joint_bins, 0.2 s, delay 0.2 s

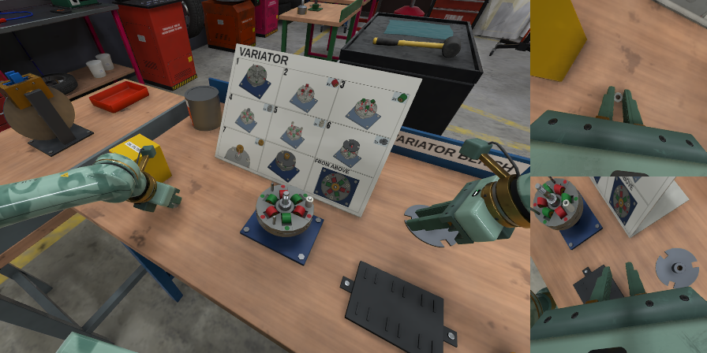R joints 67 66 -64 127 -123 80 -17, 423 -206 156, 30 39 -87, 80 -60 0, 26. L joints 34 72 -52 119 65 -69 -117, 447 351 29, 49 -4 -87, -10 -99 -1, 15. Torso joints 415. Base. Camera 120 19 519, 68 16 -72, 23 -97 0

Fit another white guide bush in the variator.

123 134 131 106 122 120 139 60 146 131 134 142 160 105 121 24 128 128 128 128
